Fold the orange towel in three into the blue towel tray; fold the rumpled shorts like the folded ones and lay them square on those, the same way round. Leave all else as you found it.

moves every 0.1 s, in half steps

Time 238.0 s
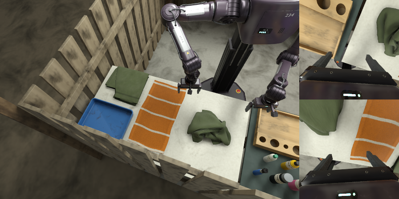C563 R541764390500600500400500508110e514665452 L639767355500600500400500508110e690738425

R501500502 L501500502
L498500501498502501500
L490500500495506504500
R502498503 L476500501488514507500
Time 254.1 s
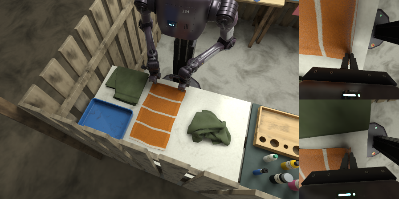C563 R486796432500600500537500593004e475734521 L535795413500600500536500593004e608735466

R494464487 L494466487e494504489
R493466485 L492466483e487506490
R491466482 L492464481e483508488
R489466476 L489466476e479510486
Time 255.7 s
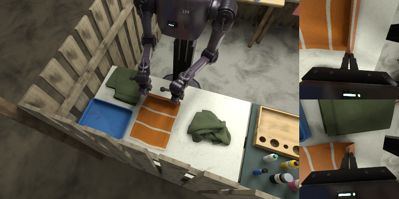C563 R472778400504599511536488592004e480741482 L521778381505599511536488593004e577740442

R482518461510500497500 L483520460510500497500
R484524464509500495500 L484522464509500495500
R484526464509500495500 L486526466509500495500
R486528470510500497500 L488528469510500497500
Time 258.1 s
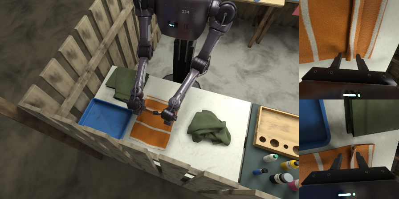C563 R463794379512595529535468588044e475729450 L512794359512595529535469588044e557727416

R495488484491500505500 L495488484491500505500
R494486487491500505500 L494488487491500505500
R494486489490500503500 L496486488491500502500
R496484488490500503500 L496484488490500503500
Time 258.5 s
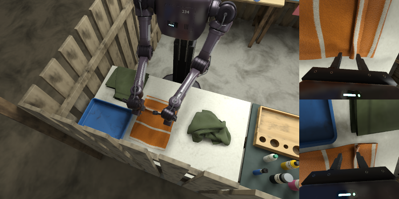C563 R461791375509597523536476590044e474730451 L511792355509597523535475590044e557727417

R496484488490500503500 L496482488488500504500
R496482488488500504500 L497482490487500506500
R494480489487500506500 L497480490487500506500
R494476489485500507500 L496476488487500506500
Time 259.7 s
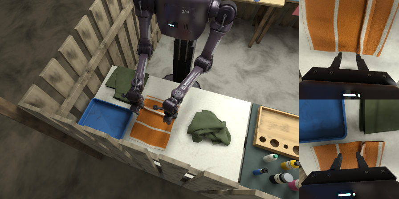C563 R459781369500600500537500593044e474733458 L509781350500600500536500593044e563732422

hold
hold
R502498503
hold
hold
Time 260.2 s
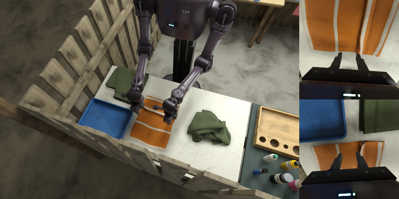C563 R459781369500600500537500593044e474734458 L509781350500600500536500593044e564732422

hold
R514508524498500501489 L505506526500500500488
R529514546498500501479 L511514553500500500478
R535516554 L515518562
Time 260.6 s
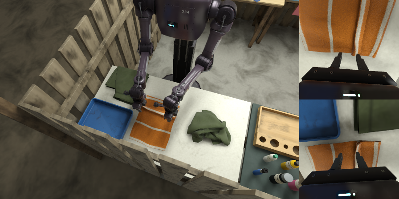C563 R463783376500600500537500593035e475736464 L510783357500600500537500593044e566735426

R530518548500500500473 L513518556500500500471
R525522541 L512522547
R520522538502500499494 L511522540500500500479
R517526535 L513524536
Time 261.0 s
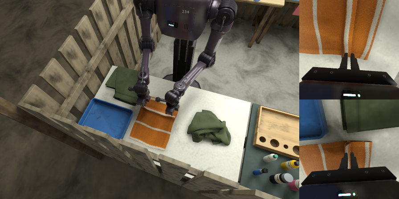C563 R468788384500600500537500593008e477739473 L513788367500600500536500593009e572738434

R515528532 L514528534
R511530530 L512532531
R509532528500500500492 L510532525500500500491
R508530519 L508530519
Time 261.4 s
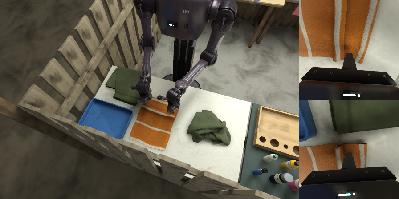C563 R471794390500600500537500593000e478740480 L515794373500600500536500593000e576740439

R506524513 L506526513
R503520508 L503520508
R500516503 L501514502
R498512497 L499512498
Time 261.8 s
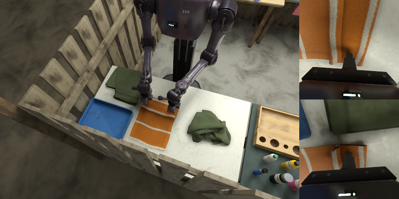C563 R471798391500600500537500593000e479740481 L516798374500600500536500593000e576740441

R498510494 L498510494
R498508494 L498508494
R498506494 L498506494
R498502491 L497502492
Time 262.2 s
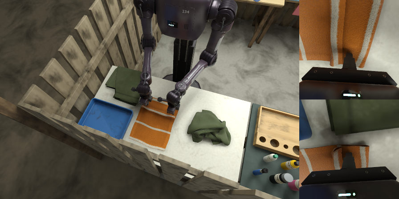C563 R470800390500600500537500593000e479740480 L515800372500600500536500593000e575740440

R497500490 L497500490
R496500488 L496500488
R494500487 L494500487
R495500484 L495500484
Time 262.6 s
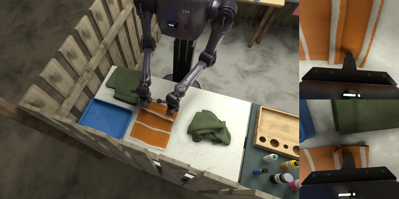C563 R469800387500600500537499593000e479740477 L514800369500600500536500593000e574739437

R494500482 L494500482
R492500481 L492500481
R492500481 L492500481
R491500479 L491500479
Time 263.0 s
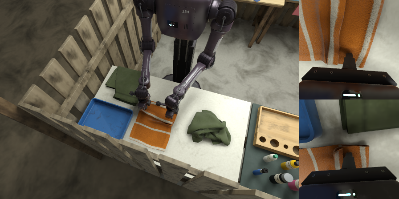C563 R467800382500600500537500593000e478739472 L512800364500600500536500593000e571738434

R491500479 L491500479
R491500476 L491500476
R491500476 L491500476
R491500476 L490500477
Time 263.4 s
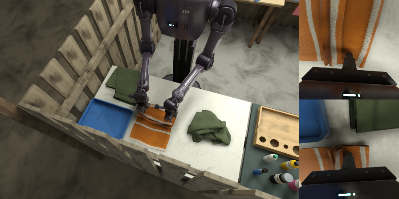C563 R465800377500600500537499593000e478737466 L510800359500600500536500593000e568736429

R491500476 L490500477
R490500477 L491500476
R490500477 L491500476
R491500479 L493500478
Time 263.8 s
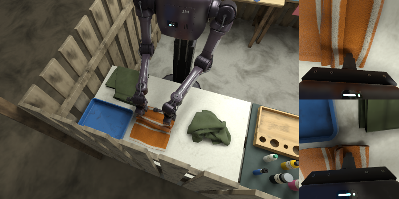C563 R463800371500600500537499593000e477735460 L508800354500600500536500593000e564733424

R492498481 L492500481e479486483
R493496478 L491498479
R491494476e486486473 L490494477
R491492479 L493490478
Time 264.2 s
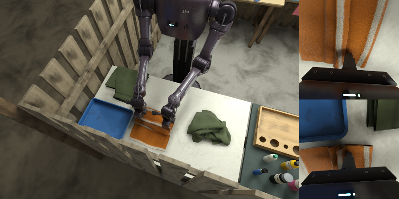C563 R461799366500600500537500593000e475732455 L506799348500600500536500593000e560730420

R493488485498500501510 L495486484500500500510
R499484493498500501507 L498484494500500500507
R500482500500500500513 L501484502500500500513
R500480503 L501480502
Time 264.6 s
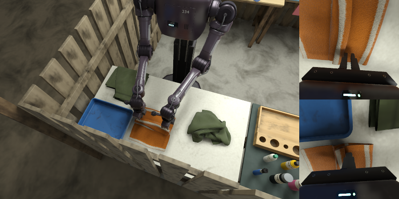C563 R460796364500600500537500593000e474731453 L505796347500600500536500593010e559729418

R502478503500500500527 L501476502500500500517
R502474503 L502474503
R501470504500500500527 L502472506500500500540
R502466506 L503468508
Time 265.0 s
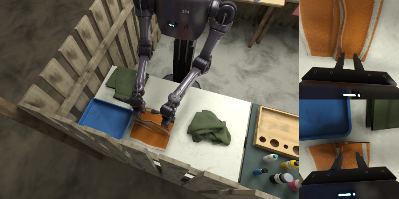C563 R461790365500600500537500593044e474731454 L505790347500600500536500593034e560730419

R503468508 L503468508
R502480506 L502480503
L501494502
hold
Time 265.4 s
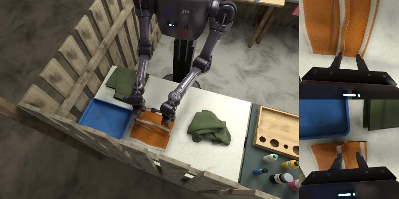C563 R461786366500600500537500593044e474732455 L505786348500600500536500593044e561730419

hold
hold
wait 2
L500498503
hold
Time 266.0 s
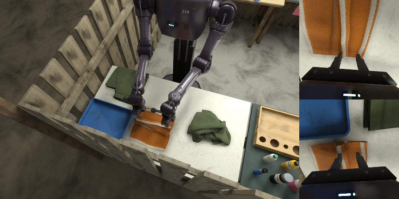C563 R461786365500600500537500593044e474732455 L505786348500600500536500593044e561730420

hold
hold
B502500500
B510500500
B520500500
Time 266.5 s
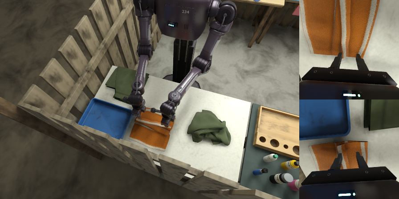C563 R461786365500600500537500593044e474732454 L505785347500600500536500593044e560730418

B529500500
B536499500
B541499500
B542499500
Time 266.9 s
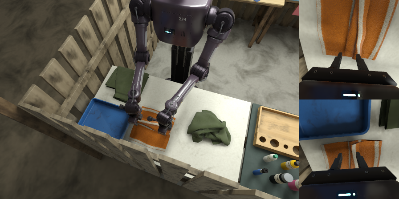C563 R455786350500600500537500593044e468732439 L499786332500600500536500593044e554730404

B541500500
L502500503 B537500500
B530500500
B521499500
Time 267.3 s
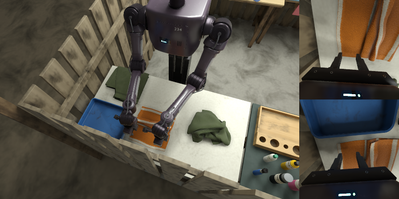C563 R449786334500600500537500593044e462732424 L493786317500600500536500593044e549730389

B511499500
hold
hold
hold
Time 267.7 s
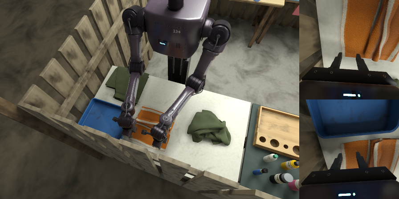C563 R448786333500600500537500593044e461732422 L492786315500600500536500593044e547730387

hold
hold
hold
hold
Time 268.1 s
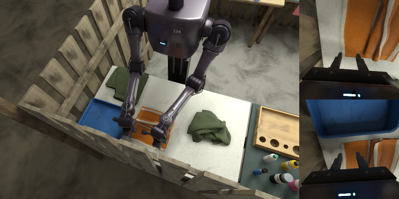C563 R447786332500600500537500593044e461732422 L492786315500600500536500593044e547730386

hold
hold
hold
R503516498500500500497 L502516499500500500497
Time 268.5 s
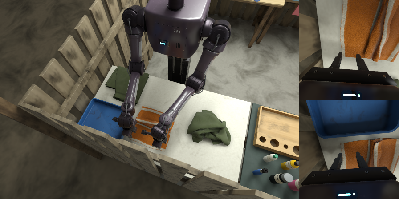C563 R448786332500600500537500593044e461732422 L492786315500600500536500593044e547730386

R505530493500500500496 L505530496500500500495
R504534492 L506536495
R504532492 L506532495
R503528495 L503528498
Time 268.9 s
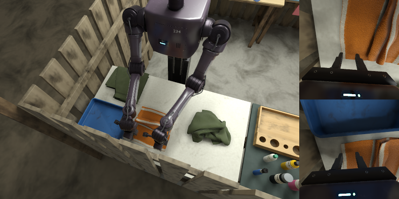C563 R448794330500600501537499593040e461731420 L493794313500600500536500593039e547730386

R503526498 L503526498
R503522498 L503524500
R502518499 L503520500
R500516500 L501516502
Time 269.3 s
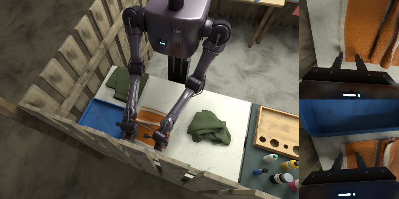C563 R449799329500600500537500593040e461730418 L493799313500600500536500593039e546729385

R501516502498500501497 L500514500
R501512502 L500512500
R500512503 L501510502
R498510501 L501508502
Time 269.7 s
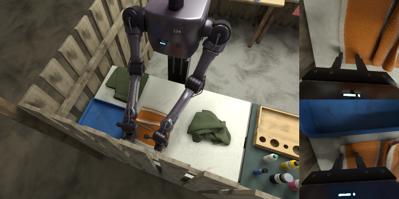C563 R449801329500600500537500593037e461730418 L493801313500600500536500593039e546729384

R501506502 L501508502498500501497
L501506502500500500508
hold
L501506502500500500500
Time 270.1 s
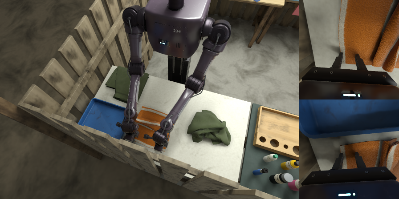C563 R449801329500600500537500593037e461729417 L493801313500600500536500593037e546728384

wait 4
R500504503500500500493 L502506503500500500493
hold
hold
R500504503500500500504
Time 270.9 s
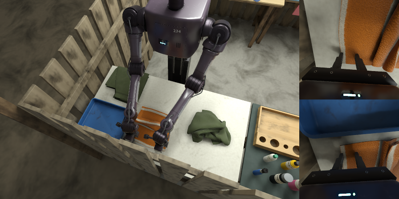C563 R449801329500600500537500593030e461729417 L493801313500600500536500593032e546728384

hold
hold
R501504502500500500492 L502506503500500500492
hold
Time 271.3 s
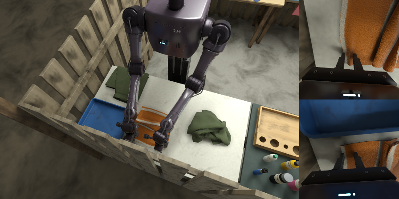C563 R449801329500600500536500593031e461729417 L493801313500600500536500593023e546729384

hold
L501506502
hold
hold
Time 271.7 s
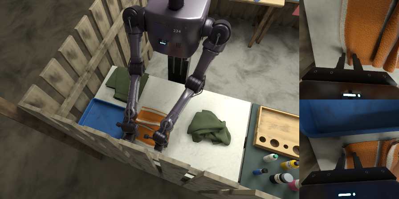C563 R449801329500600500536500593023e461729417 L493801313500600500536500593023e546728384

R500504503500500500492 L502506503500500500493
hold
hold
hold
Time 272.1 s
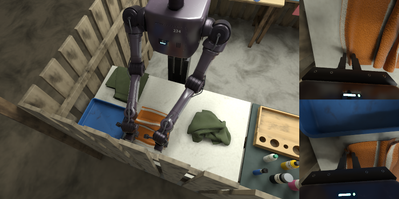C563 R449801329500600500536500593016e461729417 L493801313500600500536500593016e546729384

R500506503500500500493 L501506502500500500493
hold
hold
hold
R500506503500500500495 L504506502500500500495
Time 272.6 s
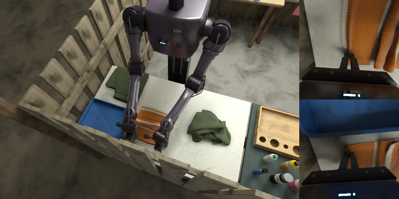C563 R449801329500600499536501593005e461729417 L493801313499600500536500593005e546729384

R500506503500500500495
hold
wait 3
R499492506 L502490503499500498500
R501476507498502501500 L504476505497500500500
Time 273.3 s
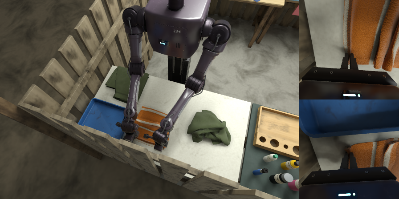C563 R449800329500600499536501593005e461730418 L493800313500600499537501593004e546729385

R499464508497502502500 L504466505496500501500
R499460508497500502500 L505462506496500501500
R501460507494500502500 L504460505494500502500
R501462504492500503500 L505462503494498502500
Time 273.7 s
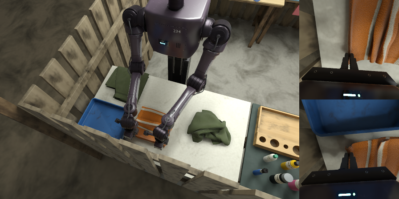C563 R449791331499600495537505593005e462732422 L493791314498600496537505593004e549732388

R502460506494500505500 L505460503494498502500
R501458507494500505500 L504458505491500502500
R501456507492500503500 L504456505491500502500
R501454507490500503500 L504456505490500503500
